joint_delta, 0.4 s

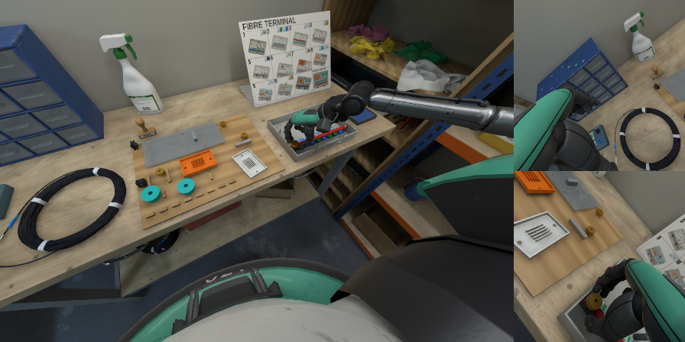R joints 65 84 -77 119 77 -42 7, 441 -279 955, -1 0 -100, 86 51 0, 33, tips 15 23 124, 22 70 125, 6 71 125, -10 40 66, -21 39 60. L joints 94 86 -42 117 89 -105 37, 361 377 1302, 0 -1 -100, -99 -16 0, 96, tips 15 12 123, 21 -106 124, 4 -106 125, -13 -107 122, -28 -104 102. Torso joints 319. Base. Head -18 52. Camera 95 -24 1365, 54 -19 -82, -30 -95 2

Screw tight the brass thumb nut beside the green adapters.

R495461526395786432032501t500499500i502501500m500500500r500500500l500500500 L501500500501500499501500 B500500500
